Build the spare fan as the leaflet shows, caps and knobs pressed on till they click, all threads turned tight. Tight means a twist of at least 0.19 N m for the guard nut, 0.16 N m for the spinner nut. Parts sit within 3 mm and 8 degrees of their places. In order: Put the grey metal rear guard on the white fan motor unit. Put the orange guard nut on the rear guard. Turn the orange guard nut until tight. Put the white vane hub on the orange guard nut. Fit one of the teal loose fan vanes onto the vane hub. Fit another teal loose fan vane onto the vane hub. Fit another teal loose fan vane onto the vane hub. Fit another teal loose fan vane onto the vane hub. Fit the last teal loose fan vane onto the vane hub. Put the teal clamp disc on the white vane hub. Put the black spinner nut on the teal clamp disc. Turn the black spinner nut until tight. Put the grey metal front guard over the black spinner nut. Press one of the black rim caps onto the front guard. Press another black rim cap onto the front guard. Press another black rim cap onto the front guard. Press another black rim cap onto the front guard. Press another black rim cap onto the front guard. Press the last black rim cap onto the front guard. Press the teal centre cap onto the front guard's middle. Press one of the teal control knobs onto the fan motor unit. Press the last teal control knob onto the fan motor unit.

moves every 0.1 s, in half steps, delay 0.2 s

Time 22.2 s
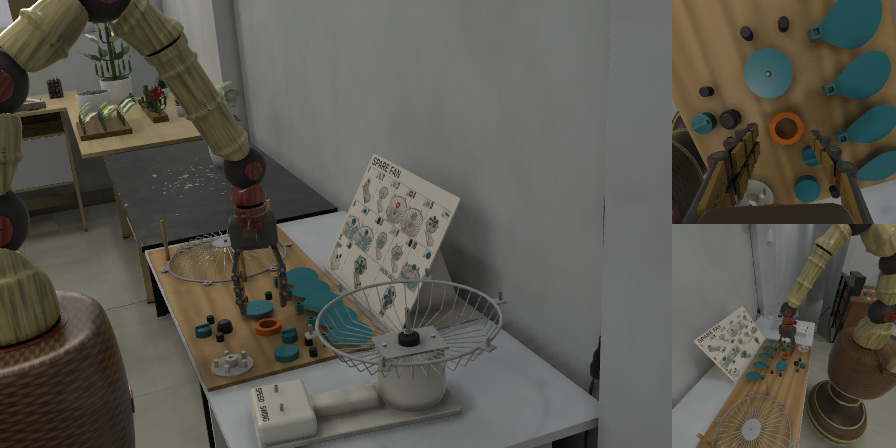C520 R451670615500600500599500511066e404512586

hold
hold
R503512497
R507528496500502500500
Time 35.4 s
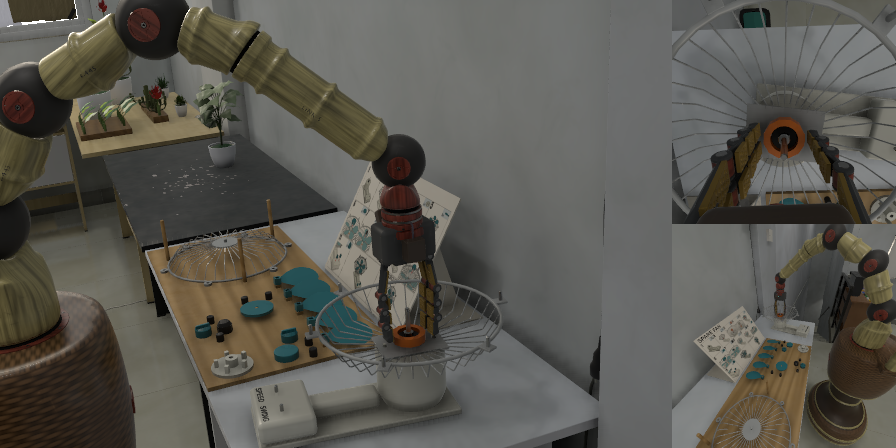C520 R519652543500600500417500444062e432522547

R498496501499374498500
R498496501499374498500
R496496501499374498500
R498496501500374500500
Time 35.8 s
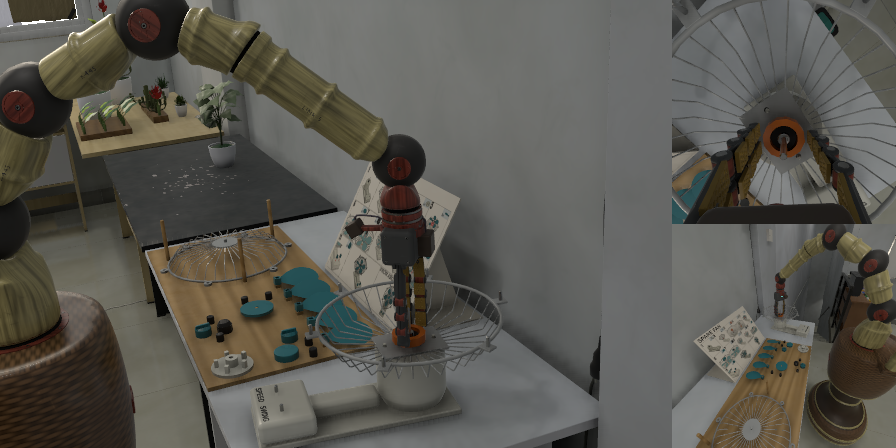C520 R519652543500600500480500402062e432522547

R498496501500374500500
R498496501499374498500
R496498501499374498500
R496496501499374498500
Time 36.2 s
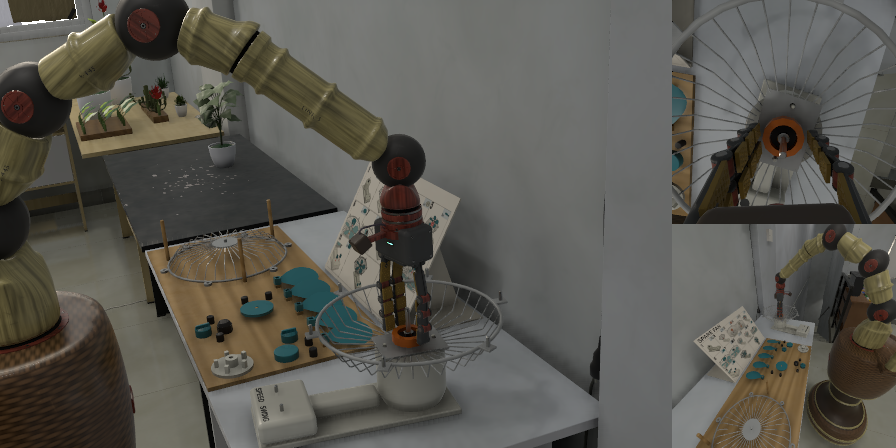C520 R519652543500600500572500430062e432522547

R499496502499374498500
R499496502499374498500
R498496501499374498500
R498496501499374498500
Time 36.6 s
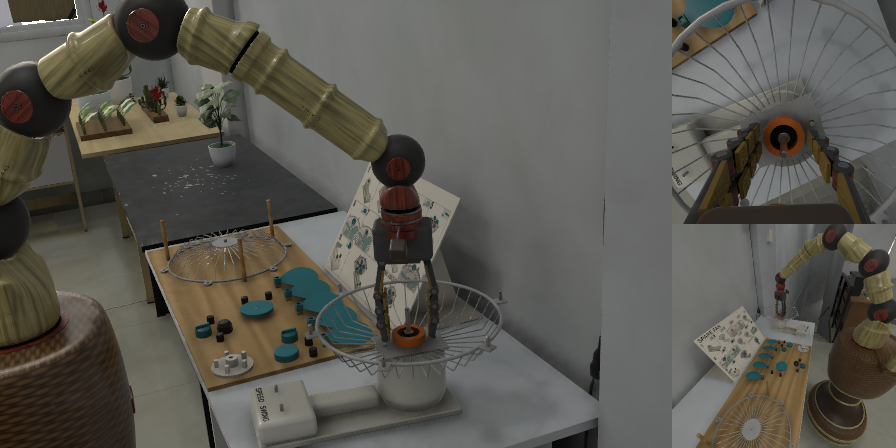C520 R519652543500600500600500501062e432522547

R496496501500374500500
R496496501500382500460
R498496501499424498460
R498496501499470498460
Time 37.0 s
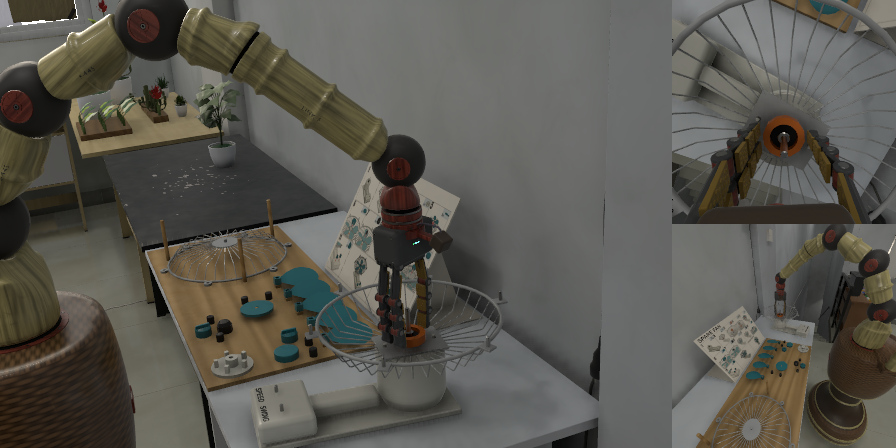C520 R519652543499600501554500584062e432523547

hold
R496496501500500500460
R496496499500500500490
R496496499500500500490e517500502
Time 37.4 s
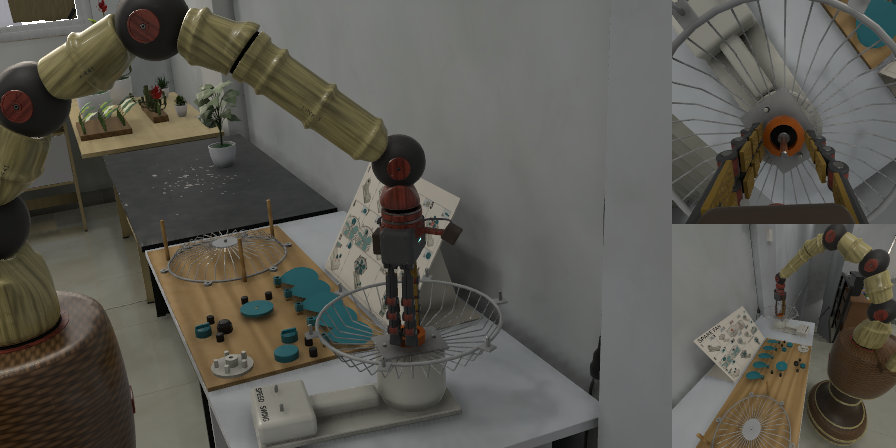C520 R519652543500600500533500594054e432522547

R496496499500500500490
Re516502500
hold
hold
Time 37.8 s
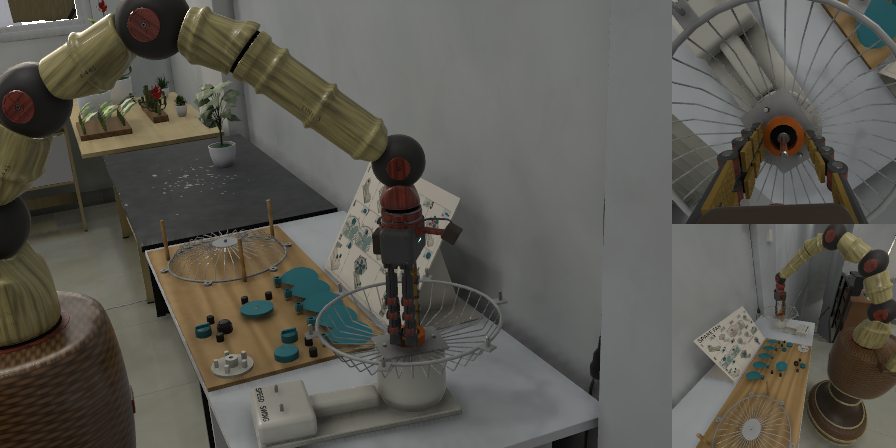C520 R519652543500600501533499594053e432522547

hold
R496496499500550500500
R496496499501600502500
R496496499501626502500
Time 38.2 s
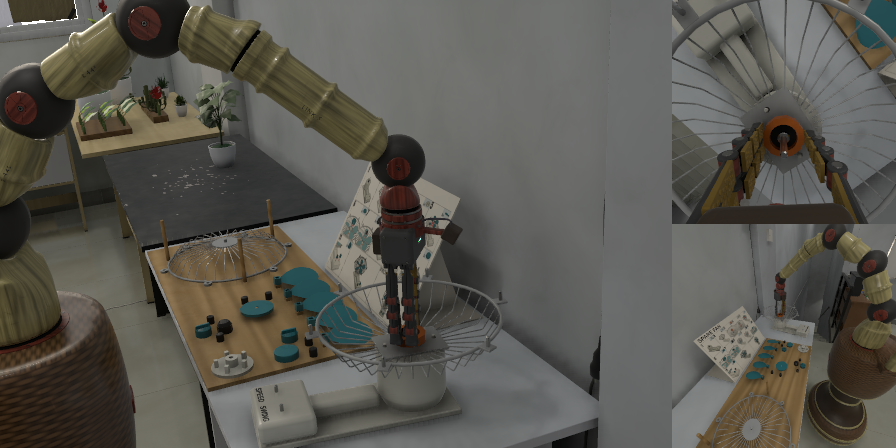C520 R519652543500600501535499594053e432521547

R496496501501628502500
R496496501501628502500
R496496501501628502500
R496496501501628502500
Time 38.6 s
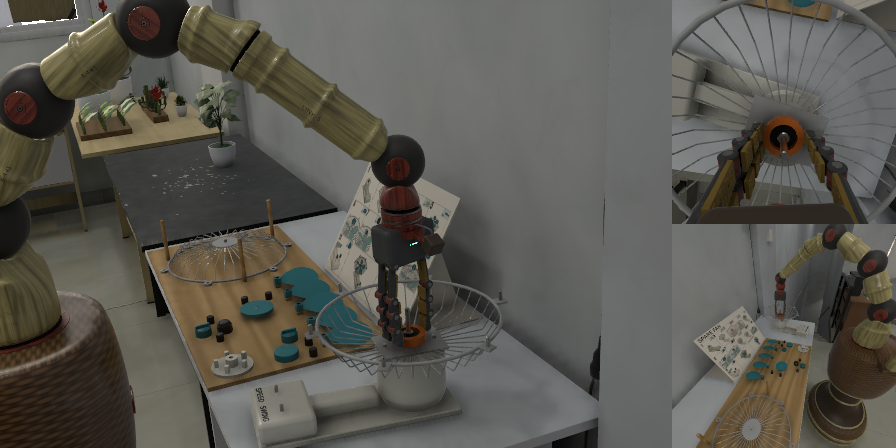C520 R519652543500600500594499535053e432521547

R498496501501628502500
R498496501501626502500
R499496502501626502500
R499496502501626502500
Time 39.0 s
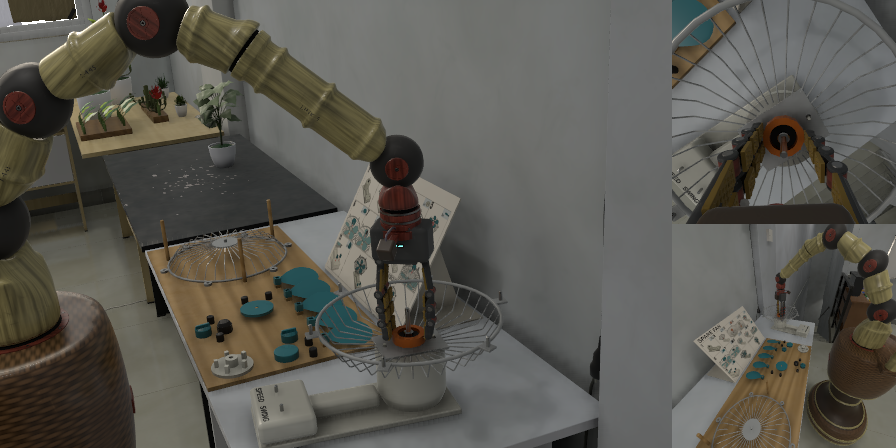C520 R519652543501600500591499459053e432521547

R499496502502626501500
R501496502502628501500
R500496500502628499500
R500496500502626499500
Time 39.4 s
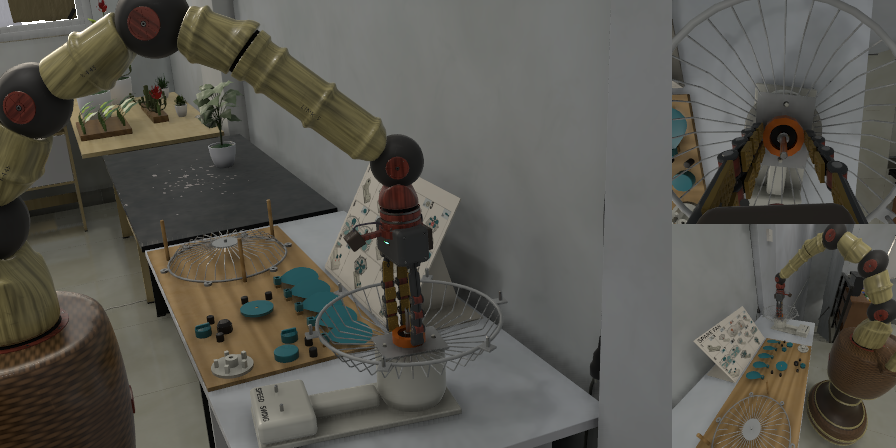C520 R519652543500600499515499401053e432522548

R500496500502626499500
R500496500501626498500
R500496500501628498500
R500496500501628498500
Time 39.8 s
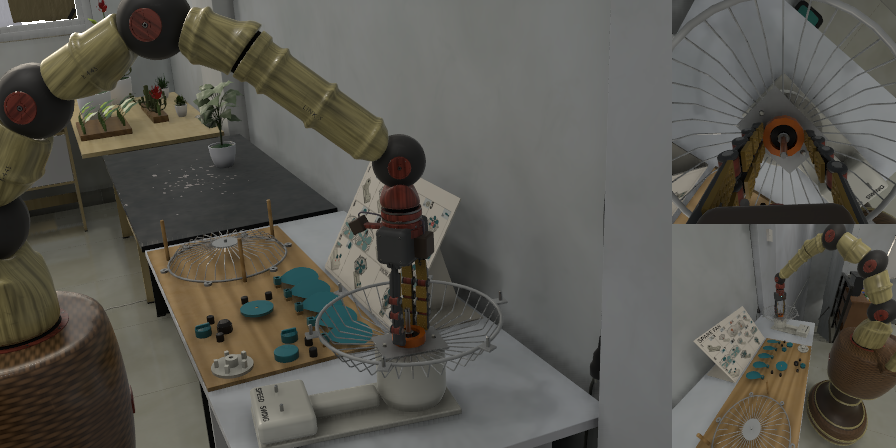C520 R519652543499600499442499419053e433522548

R499496498501628498500
R499496498499626498500
R499496498499626498500
R499496498499626498500
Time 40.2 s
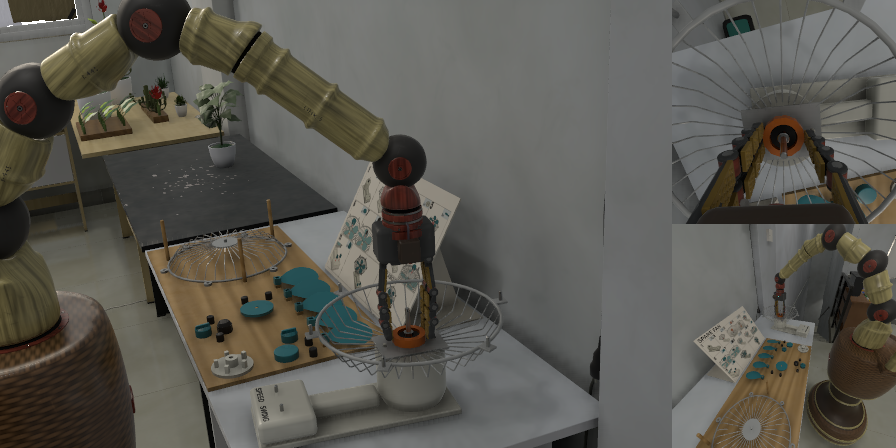C520 R519652543499600500400499506053e433522547

R499496498500626500500
R498496499500626500500
R498496499498620501500
R498496499498578501500
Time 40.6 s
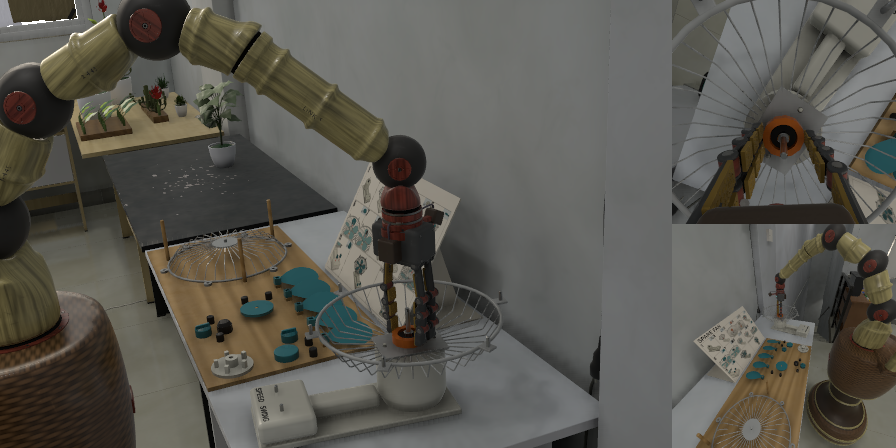C520 R519652543499600501433499574053e433522547

R498496499500532500500
hold
hold
R496496499500500500510
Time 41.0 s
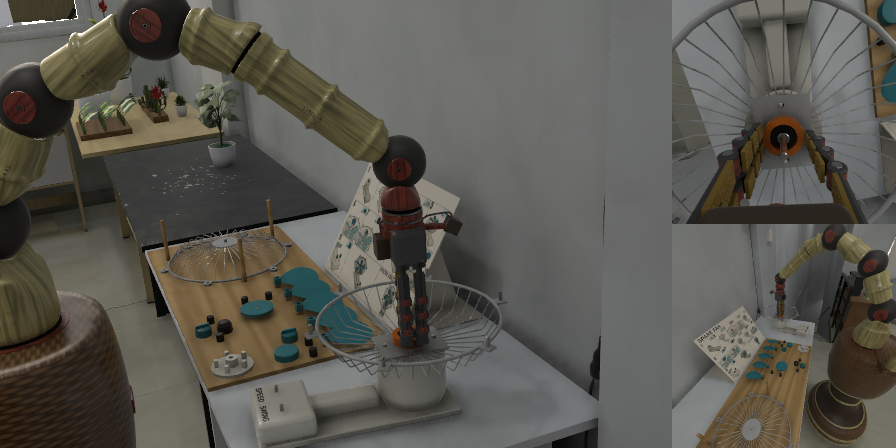C520 R519652543500600501483499599053e432522547

hold
hold
Re515504502
hold
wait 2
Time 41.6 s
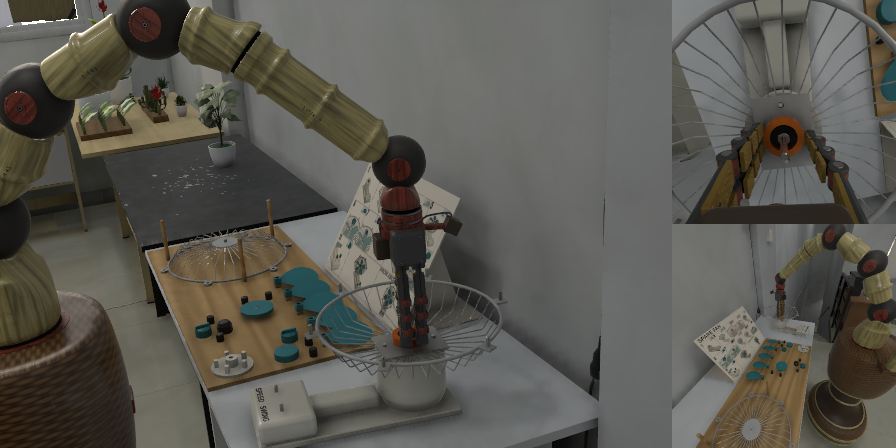C520 R519652543500600501484499599057e432522547

hold
R498496501500490500500
R498496501500450500500
R498496501499406498500
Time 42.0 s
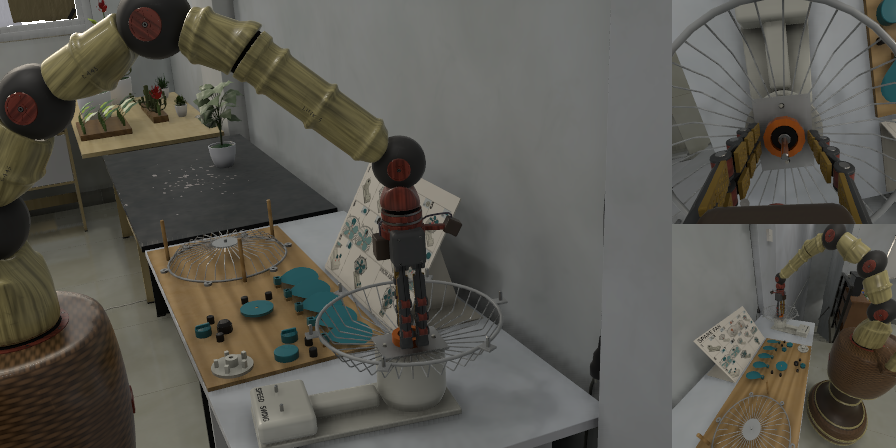C520 R519652543500600501481499598063e433522547

R498496501499380498500
R496496501499374498500
R498496501499374498500
R498496501500374500500
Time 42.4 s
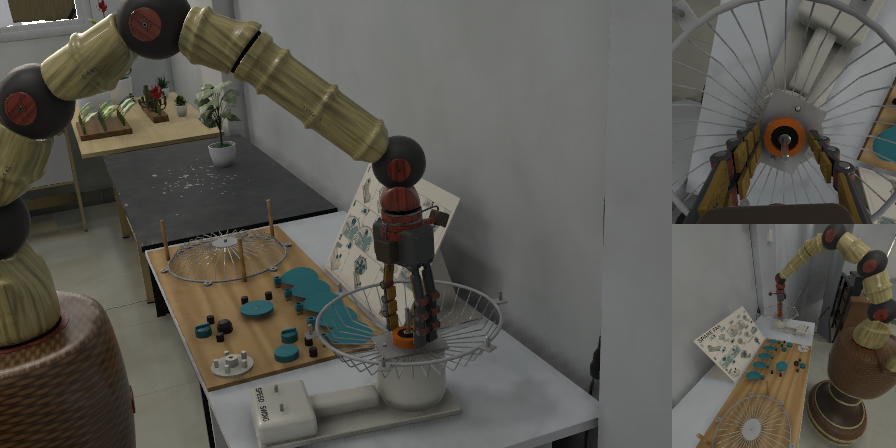C520 R519652543500600500420500559063e433522547

R498496501500374500500
R497496503499374498500
R496498501499374498500
R496496501499374498500
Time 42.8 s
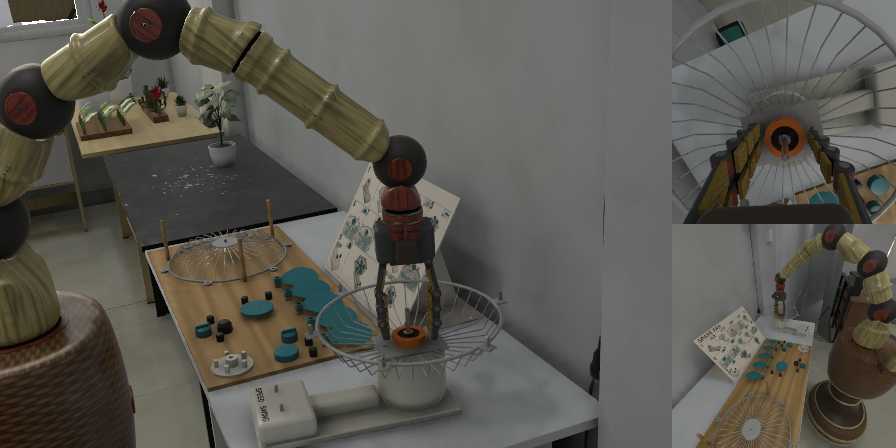C520 R519652543500600500403500475063e432522547

R498496501500374500500
R498496501500374500500
R498498501499374498500
R496498501499374498500
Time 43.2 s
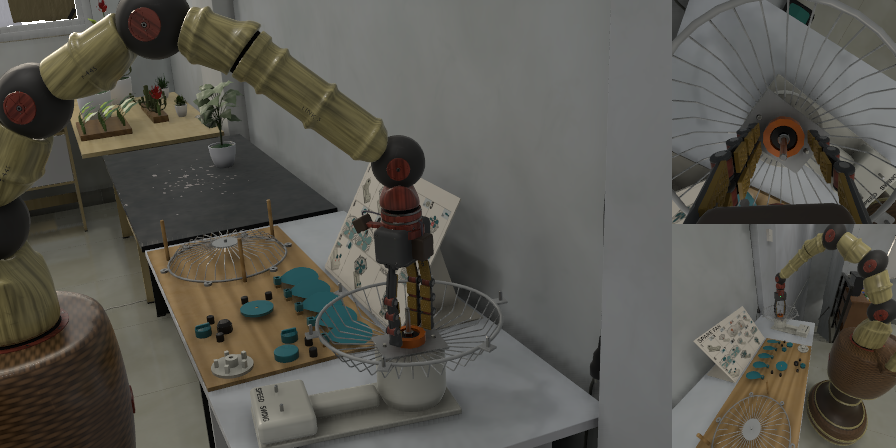C520 R519652543500600500458500409063e432522547

R496496501499374498500
R498496501498374499500
R498496501498374499500
R499496502500374500500
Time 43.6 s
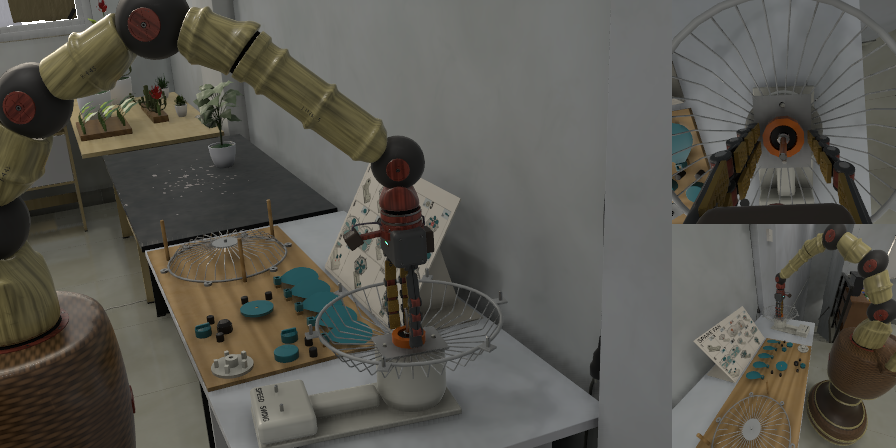C520 R519652543500600500533500406063e432522547

R499496502500374500500
R498496501500374500500
R496496501499374498500
R496496501499374498500
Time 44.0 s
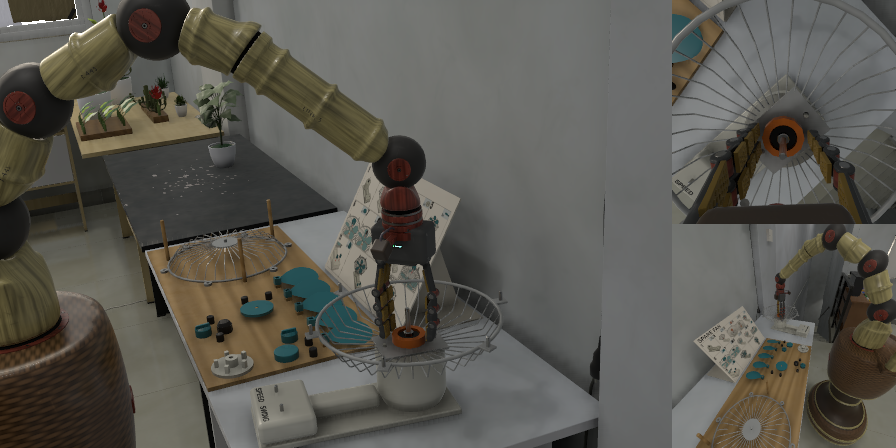C520 R519652543500600500594500466063e432522547

R496496501499374498500
R498496501500374500500
R499496502500374500500
R499496502499382498460
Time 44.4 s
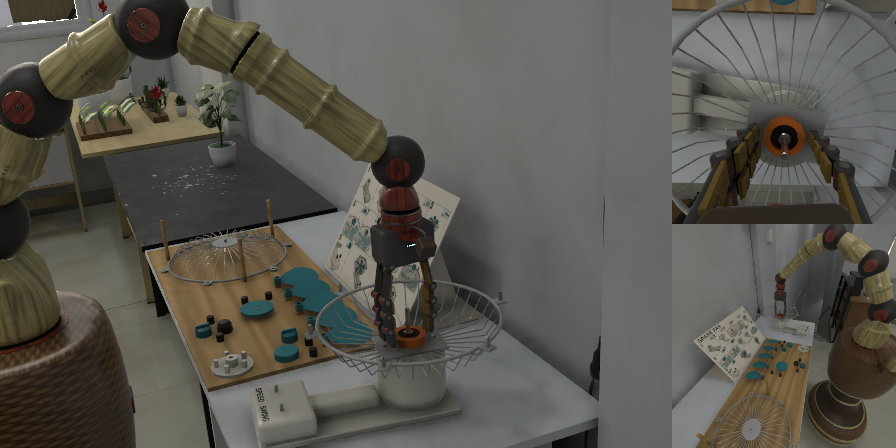C520 R519652543500600500579500561063e432522547

R498496501499424498460
R496496501500470500460
Re512500499
R498496501500500500500
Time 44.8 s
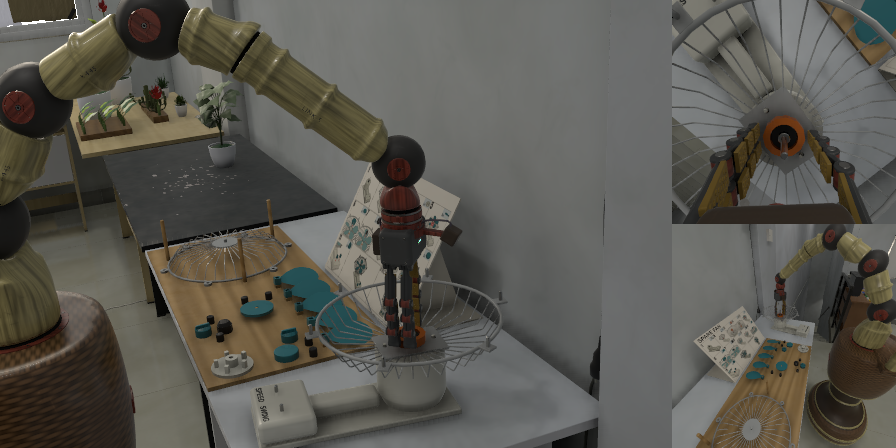C520 R519652543500600500535500594063e432522547

R498496501500500500460
R498496501500500500460
R498496501500500500490
R498496501499500498490
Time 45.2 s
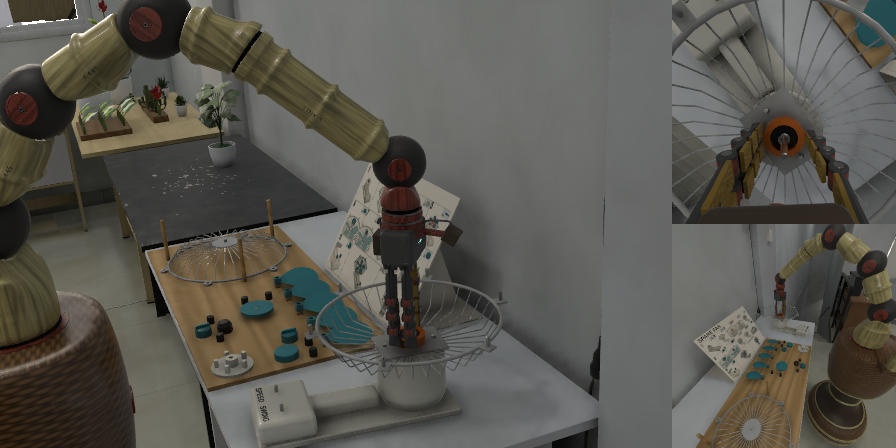C520 R519652543499600500535500594054e433522547

R498496501499500498490
hold
R498496501500500500500
hold
